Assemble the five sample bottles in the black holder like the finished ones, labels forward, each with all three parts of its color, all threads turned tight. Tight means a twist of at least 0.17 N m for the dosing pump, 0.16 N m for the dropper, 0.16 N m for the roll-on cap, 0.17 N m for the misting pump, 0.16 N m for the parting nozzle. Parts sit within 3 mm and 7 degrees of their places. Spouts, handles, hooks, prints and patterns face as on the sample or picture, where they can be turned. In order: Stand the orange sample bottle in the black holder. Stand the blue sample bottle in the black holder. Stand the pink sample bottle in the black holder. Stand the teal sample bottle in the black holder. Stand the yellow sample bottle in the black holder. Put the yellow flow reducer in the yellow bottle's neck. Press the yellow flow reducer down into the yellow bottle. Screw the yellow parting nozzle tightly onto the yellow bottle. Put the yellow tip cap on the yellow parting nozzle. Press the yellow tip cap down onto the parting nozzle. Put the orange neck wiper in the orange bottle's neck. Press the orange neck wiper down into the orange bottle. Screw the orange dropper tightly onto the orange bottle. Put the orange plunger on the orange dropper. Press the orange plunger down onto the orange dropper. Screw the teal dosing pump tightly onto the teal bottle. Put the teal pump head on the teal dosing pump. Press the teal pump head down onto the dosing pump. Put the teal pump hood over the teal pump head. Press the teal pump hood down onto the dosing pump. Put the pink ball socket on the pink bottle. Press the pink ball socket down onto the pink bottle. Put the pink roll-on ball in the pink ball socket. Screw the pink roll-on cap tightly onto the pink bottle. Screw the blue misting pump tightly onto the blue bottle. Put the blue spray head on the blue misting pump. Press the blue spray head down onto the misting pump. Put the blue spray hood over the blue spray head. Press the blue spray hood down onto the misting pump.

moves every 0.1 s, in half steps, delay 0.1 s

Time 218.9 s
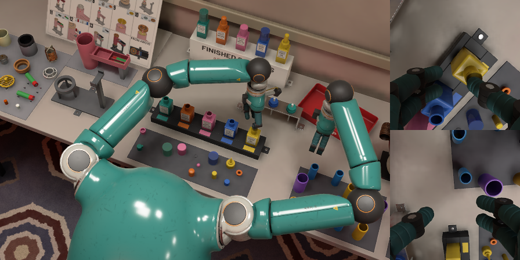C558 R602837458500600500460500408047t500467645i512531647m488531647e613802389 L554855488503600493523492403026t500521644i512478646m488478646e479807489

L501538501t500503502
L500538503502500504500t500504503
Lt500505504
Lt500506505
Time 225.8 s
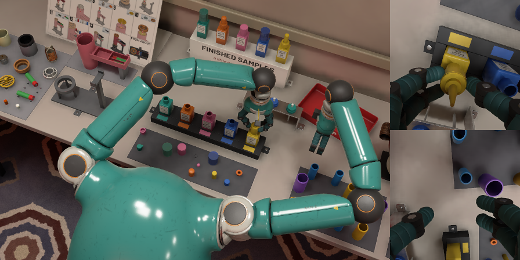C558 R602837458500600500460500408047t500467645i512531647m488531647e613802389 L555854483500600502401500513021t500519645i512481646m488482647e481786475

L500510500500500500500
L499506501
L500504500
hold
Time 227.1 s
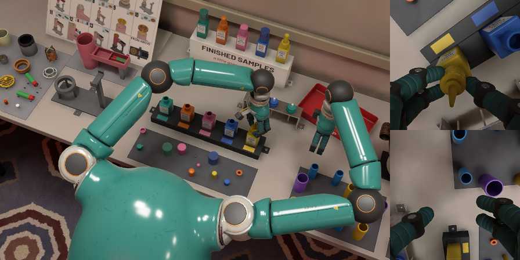C558 R602837458500600500460500408047t500467645i512531647m488531647e613802389 L555856483503600500470501595019t500518645i512481646m488482646e479792481

L501502501501618501500
L503504500500618500500e503516506
L501502501501620499500
L500502500501620499500
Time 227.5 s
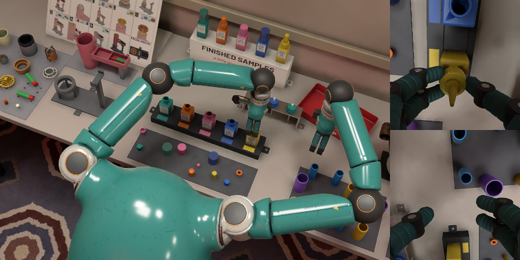C558 R602837458500600500460500408047t500467645i512531647m488531647e613802389 L555856483502600498555500584019t500518645i512481646m488482646e480796483

L500504500500618500500
L501504499500618500500
L503502500501620499500
L501504501501620499500
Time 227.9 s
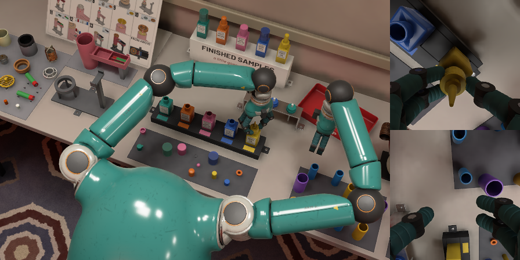C558 R602837458500600500460500408047t500467645i512531647m488531647e613802389 L556856483500600498599500510019t500518645i512481646m488482646e481800484

L500504500500620500500
L500504500501620501500
L500504500501618499500
L500504500501618499500
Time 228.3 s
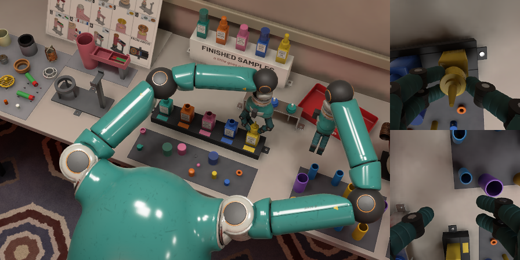C558 R602837458500600500460500408047t500467645i512531647m488531647e613802389 L556856482499600499571500429019t500518645i512481646m488483646e482803484

L499504501500618500500
L497504500500620500500
L499504501500620500500e499502501
L499502501501618499500
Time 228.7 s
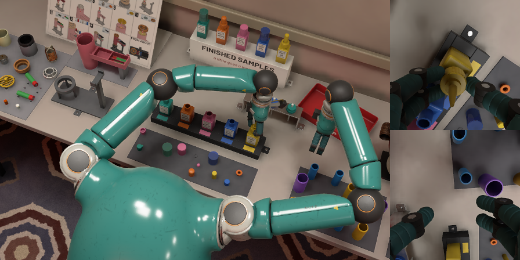C558 R602837458500600500460500408047t500467645i512531647m488531647e613802389 L555856482498600500479500402019t500518645i512481646m488483646e482805484

L499502501501620499500
L499504501500620500500
L499502501500616500500
L499502501500610500500t500489496i500509497m500509497
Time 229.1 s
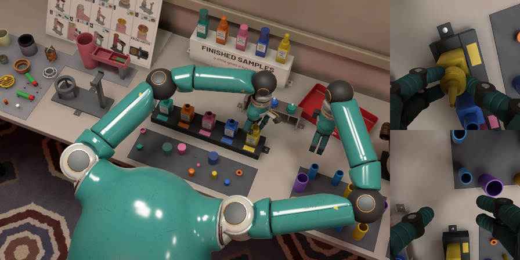C558 R602837458500600500460500408047t500467645i512531647m488531647e613802389 L555856482500600501412500453019t500518645i512481646m488483646e481806486

L499502501500582500500t500496499i500503499m500503499
L500502500501550499500t500501500i500499500m500499500
L500502500501522499500t500502500i500498500m500498500
L500502500500506500500t500503500i500497500m500497500
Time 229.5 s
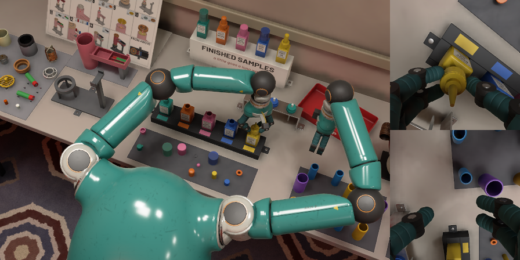C558 R602837458500600500460500408047t500467645i512531647m488531647e613802389 L555857483501600502401501484023t500520645i512479646m488481646e481807487

Lt500503500i500497500m500497500
Lt500503500i500497500m500497500
hold
L500500500500498500500t500502500i500499500m500498500
L500500500500484500500
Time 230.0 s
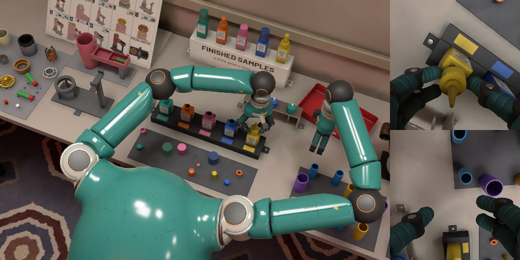C558 R602837458500600500460500408047t500467645i512531647m488531647e613802389 L555857483500600502401501484030t500524645i512476646m488477646e481807487

L500500500500464500500
L501498499500432500500t500501500m500499500
L501498499499404501500
L501500499499390501500
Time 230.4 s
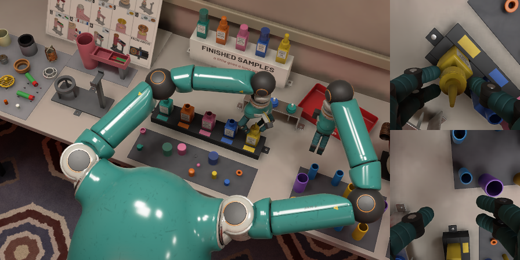C558 R602837458500600500460500408047t500467645i512531647m488531647e613802389 L555857482500600502414500449032t500525645i512476646m488476646e482806486

L503502500500384500500
L503500500500382500500e500488494
L501498501500384500500
L501498501500384500500
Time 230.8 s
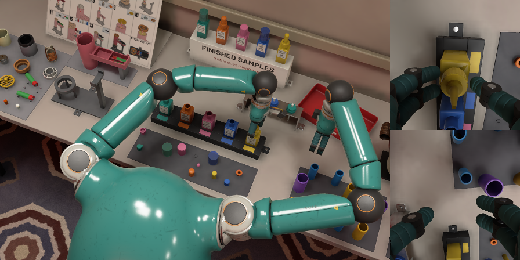C558 R602837458500600500460500408047t500467645i512531647m488531647e613802389 L555857482498600500483500402032t500525645i512476646m488476646e482804485

L501500501500382500500
L501500501500384500500
L501500501500384500500
L501500501500382500500
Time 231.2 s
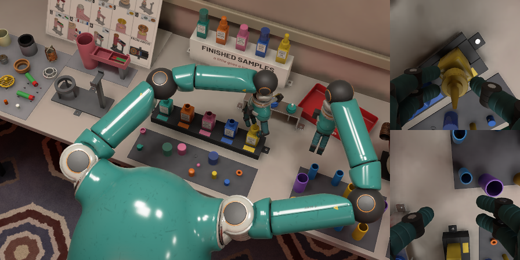C558 R602837458500600500460500408047t500467645i512531647m488531647e613802389 L556857482499600499564500423032t500525645i512476646m488476646e482803484

L501500501500382500500
L501498501500384500500e496484496
L499500501500384500500
L499500501500384500500
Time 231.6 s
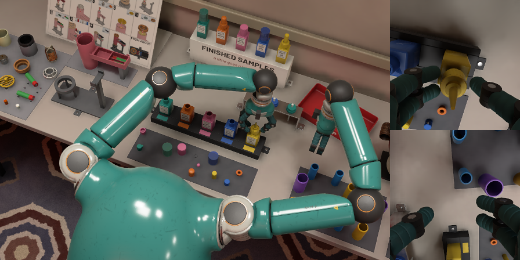C558 R602837458500600500460500408047t500467645i512531647m488531647e613802389 L556857483500600499599500510032t500525645i512476646m488476646e481800484

L499500501500382500500
L499500501500382500500
L499500501499384501500
L499498501499384501500e498480490
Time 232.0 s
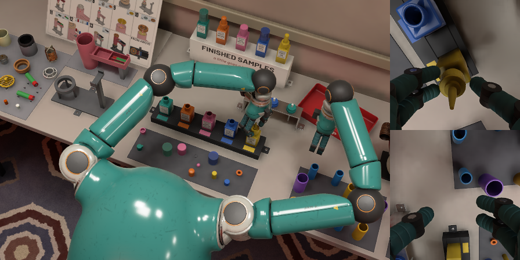C558 R602837458500600500460500408047t500467645i512531647m488531647e613802389 L556857483501600500565500576032t500525645i512476646m488476646e481797483

L499500501499384501500
L499500501500384500500
L497500500500384500500
L499498499499382501500
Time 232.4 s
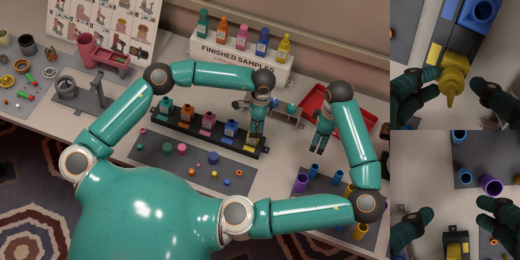C558 R602837458500600500460500408047t500467645i512531647m488531647e613802389 L555857483501600500474500596032t500525645i512476646m488476646e480793481

L499500499499382501500
L499500499499386501500
L499500499500396500500t500495500i500504500m500504500
L499500499500424500500e502482486
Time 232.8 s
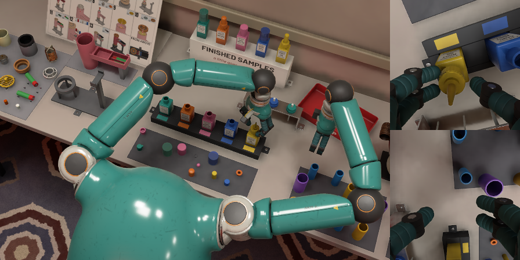C558 R602837458500600500460500408047t500467645i512531647m488531647e613802389 L555857483500600500415500552032t500525645i512476646m488476646e481790478

L500500497500454500500m500504500
L500500500500480500500t500495500i500504500m500504500
L500500500500494500500t500495500i500504500m500504500
Lt500501500i500499500m500504500
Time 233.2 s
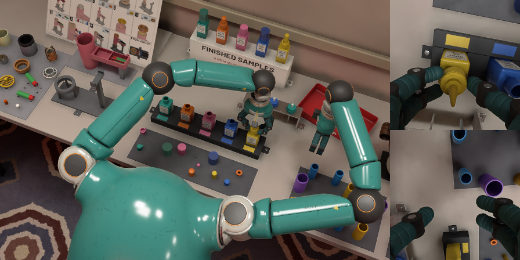C558 R602837458500600500460500408047t500467645i512531647m488531647e613802389 L555856483500600500403500525023t500520646i512480647m488480647e481788477

Lt500493497i500505498m500505498
L500500500500504500500t500481492i500514495m500513495
L500500500500516500500t500472486i500520492m500519492
L500500500500534500500t500479490i500516494m500515494
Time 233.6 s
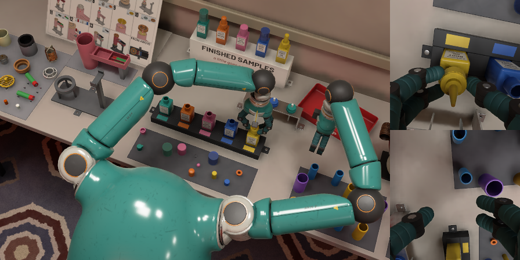C558 R602837458500600500460500408047t500467645i512531647m488531647e613802389 L555856483500600500404500527019t500518645i512481646m488482646e481788477

L501500501500568500500t500480491i500517494m500516494
L500500503500596500500
L499500501500608500500
L499502501500614500500
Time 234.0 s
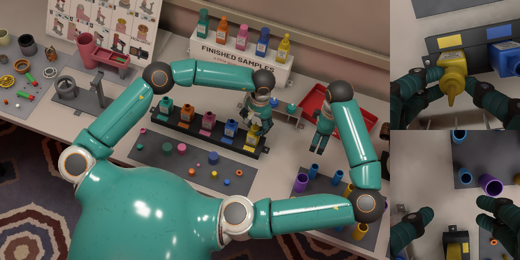C558 R602837458500600500460500408047t500467645i512531647m488531647e613802389 L555857483500600500441501580019t500517645i512481646m488482646e480791480

L500502503501614501500
L501500501503614500500
L500500500501616499500t500479490i500519493m500517493
L501500501500614500500
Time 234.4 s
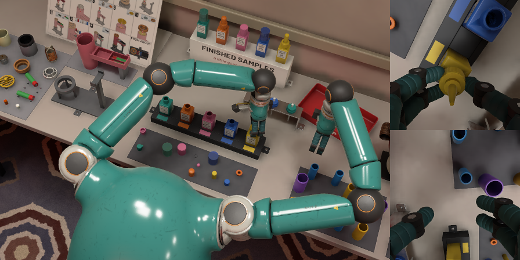C558 R602837458500600500460500408047t500467645i512531647m488531647e613802389 L555857483500600500511500599019t500517645i512481646m488482646e480795482

L501502501500614500500
L501502499501614499500t500480491i500517494m500516495
L500500500501614499500
L500500500501614501500e503508500
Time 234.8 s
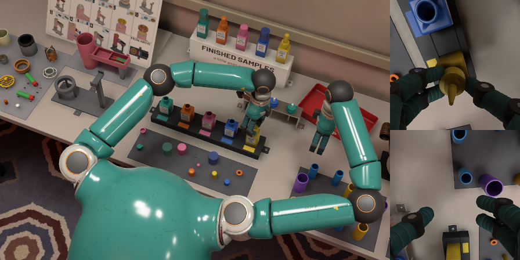C558 R602837458500600500460500408047t500467645i512531647m488531647e613802389 L555857483500600500588500548019t500517645i512481646m488482646e480799484

L501502499501614501500
L501502499501614499500m500516494
L500502500501616499500
L500502500500616500500t500477489i500520492m500518492
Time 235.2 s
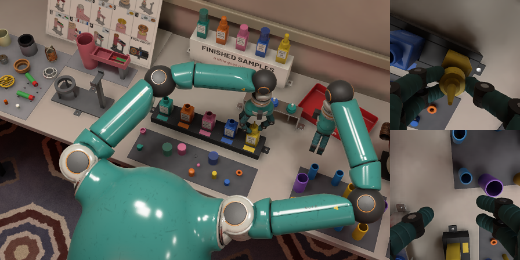C558 R602837458500600500460500408047t500467645i512531647m488531647e613802389 L555857483500600500597500476019t500517645i512481646m488482646e481801485

L501502499500614500500t500480492i500518494m500516494
L500502500500614500500t500480491
L499502499500614500500t500477489i500520492m500518493
L499502499501614499500t500480491i500517493m500515494
